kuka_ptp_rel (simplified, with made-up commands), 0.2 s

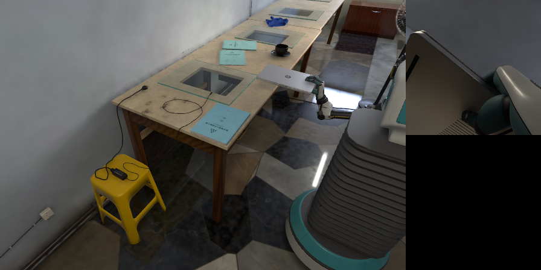R joints -2 21 81 16 74 3, 452 -362 877, 94 5 33, -33 6 94, 11, tips 17 30 124, 22 57 125, 4 56 124, -13 56 121, -28 58 109. Torso joints 250. Base. Camera 265 1078 1579, 42 -64 -65, -85 -53 -2

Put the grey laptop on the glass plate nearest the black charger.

GRIP(0.0)
SET_base({forward -2.7, left 6.5, turn_left 0.00})
